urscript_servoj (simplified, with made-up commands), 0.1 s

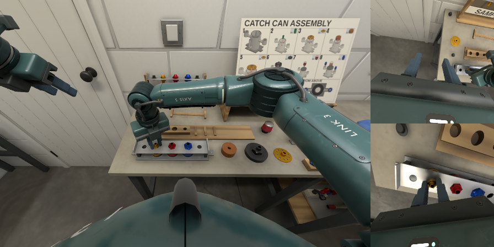R joints 89 -5 -99 79 -89 81 56, 407 109 59, 0 0 -100, 47 -88 0, 20. L joints 77 78 -50 120 -96 91 34, 442 347 263, 49 -4 -87, -10 -100 -1, 50. Torso joints 403. Base. Head 0 46. Camera 110 0 473, 70 0 -72, 0 -100 0
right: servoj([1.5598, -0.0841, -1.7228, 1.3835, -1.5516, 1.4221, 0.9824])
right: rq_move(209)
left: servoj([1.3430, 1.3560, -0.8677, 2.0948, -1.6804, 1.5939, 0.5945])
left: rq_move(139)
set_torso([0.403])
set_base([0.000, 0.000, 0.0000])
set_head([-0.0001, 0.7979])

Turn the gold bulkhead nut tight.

right: servoj([1.5616, -0.0838, -1.7243, 1.3841, -1.5490, 1.4198, 1.4685])
right: rq_move(255)
set_base([0.000, 0.000, 0.0001])
set_head([-0.0019, 0.7972])
